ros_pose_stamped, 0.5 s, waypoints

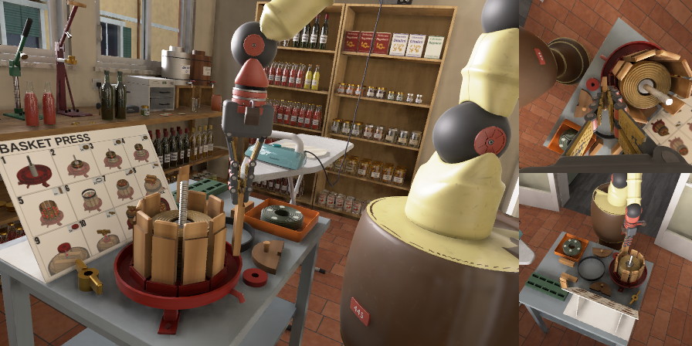R 437 -144 222, 0 0 -100, 98 -18 0, 8. Base. Camera 644 467 460, -36 -89 -29, -93 34 11
pose: {position: {x: 0.4367, y: -0.1438, z: 0.2223}, orientation: {x: -0.769, y: -0.639, z: 0.002, w: 0.000}}
gripper: {position: 0.0080}
base: {forward: 0.0000, left: 0.0000, turn_left: 0.000}

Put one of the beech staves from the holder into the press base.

pose: {position: {x: 0.4499, y: -0.1467, z: 0.2159}, orientation: {x: -0.769, y: -0.639, z: 0.001, w: 0.000}}
gripper: {position: 0.0002}
base: {forward: 0.0000, left: -0.0001, turn_left: 0.000}
